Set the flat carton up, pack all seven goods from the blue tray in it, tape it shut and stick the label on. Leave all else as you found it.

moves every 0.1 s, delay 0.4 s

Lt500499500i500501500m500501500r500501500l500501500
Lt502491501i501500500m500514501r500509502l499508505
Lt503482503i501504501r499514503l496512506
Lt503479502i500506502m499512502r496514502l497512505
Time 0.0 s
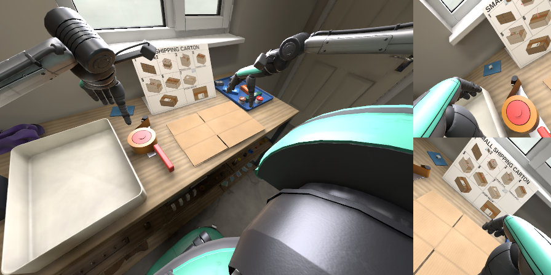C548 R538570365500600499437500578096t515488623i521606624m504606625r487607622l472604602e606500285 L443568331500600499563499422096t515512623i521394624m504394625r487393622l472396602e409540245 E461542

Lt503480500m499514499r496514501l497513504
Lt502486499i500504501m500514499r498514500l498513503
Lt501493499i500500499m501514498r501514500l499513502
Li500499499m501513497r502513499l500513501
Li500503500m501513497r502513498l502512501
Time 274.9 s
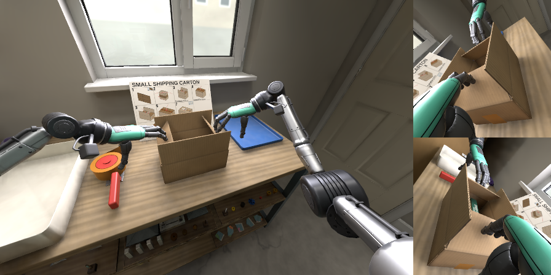C536 R526579365477597501403477502094t515491624i520596627m504603625r487604622l472602604e575570294 L454584335516597516429523433096t515536608i520374609m504370609r488370606l470376584e387563242 E488526

R491520497 L509520504i500501501
R493521497i499498500m501503500 L507521503i499503502
R496519498i498494502 L504519502m501500500
R500504500i498494502m501503501 L499503499
R505486502m501501501 L495486497i500501500
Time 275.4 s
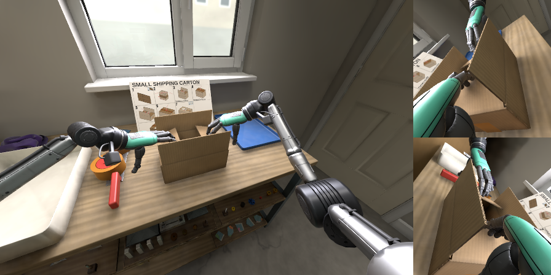C536 R518588362477597501403477502096t515491624i523610623m503601625r487604622l472602604e573577291 L461593338517597516429523433096t515536608i522368606m503370609r488370606l470376584e391568245 E488526

R509477504 L491478496m501502501
R513477505 L488478495i500502501
R516479506i500503499m500498500 L485479494
R516479506i500503499m500498500 L485479495499501501500e491487496
R510470503m500498500 L498472500499506507500
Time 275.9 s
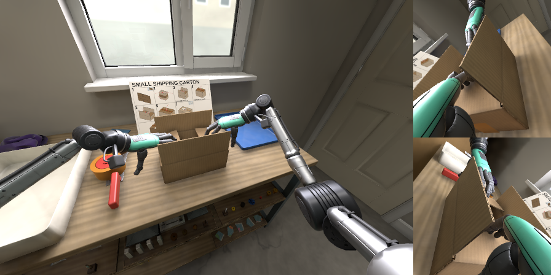C536 R519586362477597501403477502096t515491624i521601626m505606625r487604622l472602604e573576291 L460591337517597516429523434096t515536608i521370607m504369608r488370606l470376584e391567245 E488526

R503459498500502499500i500502499 L513466507500512513500
R497462487499510498500 L524469516500512513500i500499500
R494472474498517497500m499500500 L529478524500509510500
R491484464498522497500 L531485530500506507500
R490491460498525496500i500504499 L530490532500504505500
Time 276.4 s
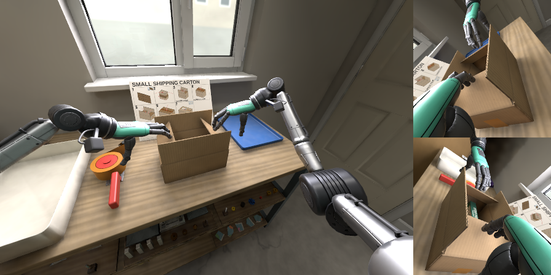C536 R525571364478597501403478503096t515491624i521601626m505603625r487604622l472602604e574568295 L457578337508599514421515440096t515536608i521372608m505371609r488370606l470376584e391560250 E488526

R489495459498525496500 L530493533500503504500
R488495459498525497500 L530493533501503503500
R488495459497525497500 L530494533501503503500
R489495459497525496500e512497495 L528498532501503503500
R489495460497525496500e517485501 L521513524501502502500
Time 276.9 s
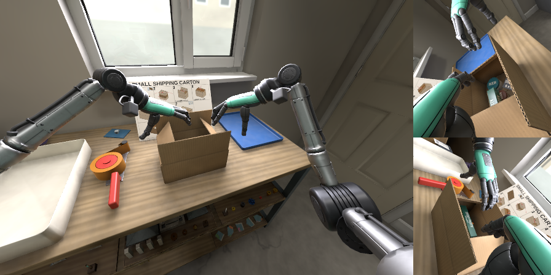C536 R521562348485599505409485537096t515491624i521601626m504603625r487604622l472602604e580575288 L471570350497599513414504449096t515536608i521371608m505371609r488370606l470376584e405553267 E488526

R489497462497523496500e515479506 L513527515502501501500
R492503476498514498500e512485503 L505530508
R497509492e511494497 L501526503501500500500
R500513500499501500500e511499494 L500523501
R500513501e510499493 L500523500m499500500
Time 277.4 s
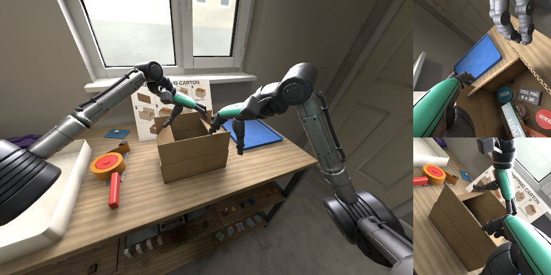C536 R515561324496600505438494578096t515491624i521603625m504603625r487604622l472602604e588574285 L485574366493599513411499454096t515536608i521371608m505371609r488370606l470376584e428546280 E488526

R500512501e509501493 L500522500
R500513501 L499523500t500500499i500501500
R500514501 L499525500t500499499
R499512503 L499523500
R497509509 L499517500
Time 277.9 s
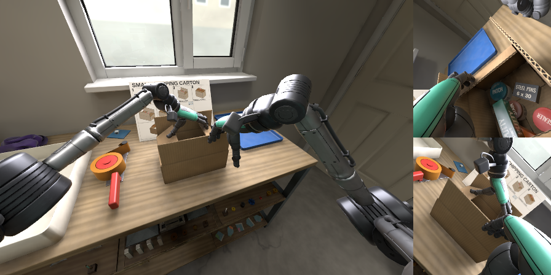C536 R515567322497600504442495581096t515491624i521603625m504603625r487604622l472602604e594573282 L485586367493599514411500454096t515536607i521370608m504371609r488370606l470376584e429552279 E488526

R494505516 Lt501499501m501500500
R492502519 Lt502499501
R492501520 Lt502499502
R492502521 Li501500500
R492503520 Lm501500501
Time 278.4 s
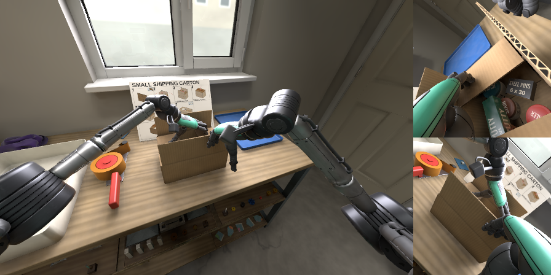C536 R513572326497600504441495581096t515491624i521603625m504603625r487604622l472602604e594575281 L485593367493599514411500454096t514536606i521372608m503371609r488370606l470376584e429555278 E488526

R495502513m500503499
R498501506m500504499r499505498
Rm500505499r499507498 Lt502499501m502501501
Rm500506499r499508498
R499500503m500506499r499508498
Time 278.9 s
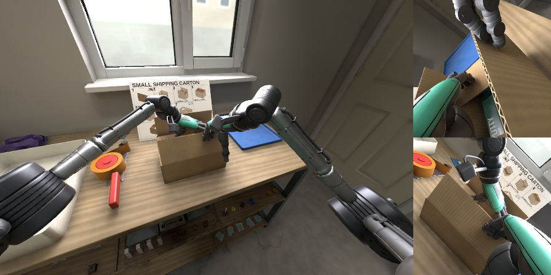C536 R510573335497600504441495581096t515491624i521603625m504600626r488599623l472602604e589574285 L485593367493599514411500454096t514535607i521371608m503370609r488370606l470376584e429555278 E488526

R496503510m500506499r499509498
R493506517m500506499r499509498 Lt503499501i502500501
R492510519r499509498
R493513518m500506499r500510497 Lm502502501
R494516516
R495518514r500508498
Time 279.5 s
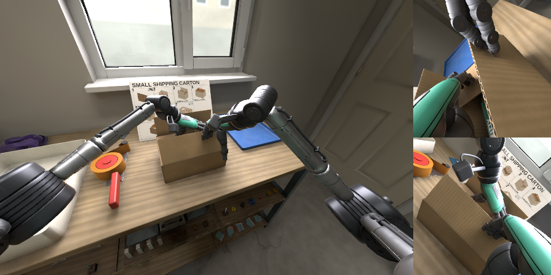C536 R508575338497600504442495581096t515491624i521603625m504602625r487601622l472602604e587575286 L485593367493599515411500454096t514535607i521371608m504370609r488370606l470376584e429555278 E488526

R496520511 Lt504500501i501501500
R497522508r500499501
R498523507m500507500r500494502 Lm501503501
R498523505m500507500r500494502 L499502499t505499501
R499516503r500495501 L499484499
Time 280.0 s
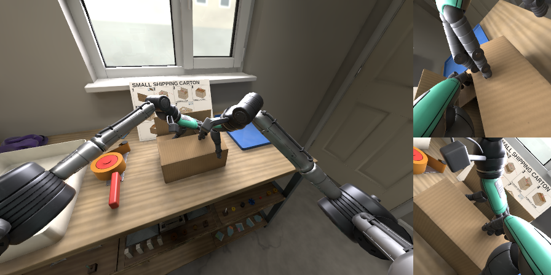C536 R506581345497600505441494581096t515491624i521603625m504602625r487610620l472602604e585576286 L485593367493599515411500454096t514535607i521371608m504370609r488370606l470376584e429555278 E488526

Rm500501501 L499463500i501501501e498481504
Rr500499500 L500450501t499500499m499499500e499473505
Rm500499501 L498450501500499500500t497500499i499500500
L492458501500492498500
Rm500498501 L485469501500485496500t498500500
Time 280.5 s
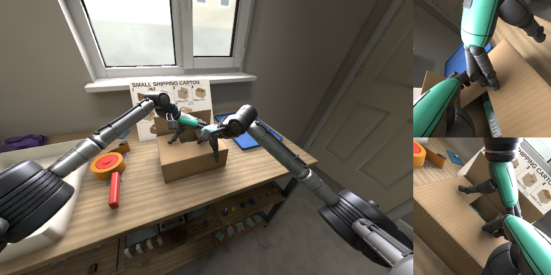C536 R505588348496600506442492581096t515491624i521603625m504608624r487604622l472602604e585579284 L485589367493599514411500454096t518535608i522371608m505372610r488370606l470376584e429554278 E488526

Rm499497502 L478484500501479495500
Rm499496502 L476496500502476495500
L475503500502475495500
Rm500495502 L475504500501475494500
L475505500501475494500
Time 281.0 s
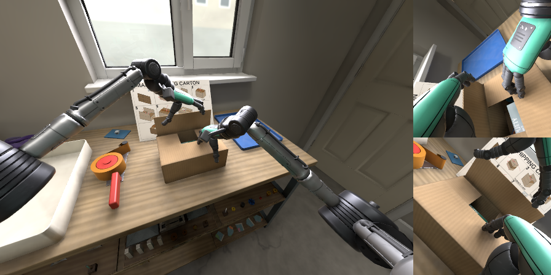C536 R505588348495600507442491581096t515491624i521603625m504607624r487604622l472602604e585579284 L479566367494599514422504438096t515535607i521372608m504371609r488370606l470376584e422545278 E488526

Rm500494502 L477509500501477495500
L483525500501483497500e486511489
Rm500493502 L490537498500490498500
L499527492499495499500
Rm500492502 L505509486497498501500
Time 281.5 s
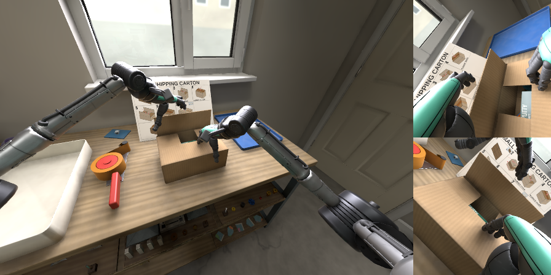C536 R505588348495600507442491581096t515491624i521603625m504606625r487604622l472602604e586579284 L466569366497599515459513410096t515535607i521372608m504371609r488370606l470376584e411550272 E488526

L507501483495500502500
L507500482494501502500
Rm500492502 L508502482494501502500i502503503
Rm499491502 L508503482494501503500
L509506482493501503500i503505504
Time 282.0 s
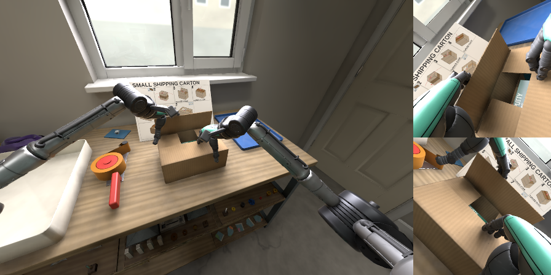C536 R505588348495600507442491581096t515491624i521603625m504606625r487604622l472602604e586579283 L465578361497599512469511406096t515535607i520369606m504371609r488370606l470376584e407554268 E488526

L509509483493501502500i503506505
Rm500491501 L508513485495501501500i504508506
Rm500490501 L506517487497502501500i504509506
L505520490i505510507
L504521492e497505497
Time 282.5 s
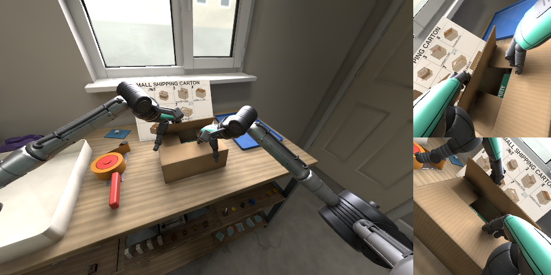C536 R505588348495600507442491581096t515491624i521603625m504605625r487604622l472602604e586579283 L469580351493600502469500405096t515535607i519367605m504371609r488370606l470376584e407554269 E488526

Rm500489502 L503523494498501501500i504509506
R502506498 L502520496
R502496497m500488502 L501504499i502508505
R503484494 L499486503
R504476490 L498477508
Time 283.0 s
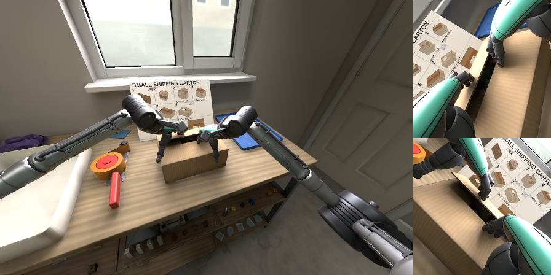C536 R505588348495600507442491581096t515491624i521603625m504605625r487604622l472602604e586579283 L471588346493600501468498405096t515535607i521370607m504371609r488370606l470376584e406557267 E488526

R505475486m500497501 L496477511500501500500
R507478483m500500501 L493481515503500499500i500503502
R507479482m500506499 L493482517505500499500i500501501
R504471489m500508498 L495475512503500499500i499499499
R501466496m500507498 L499467505i499497498
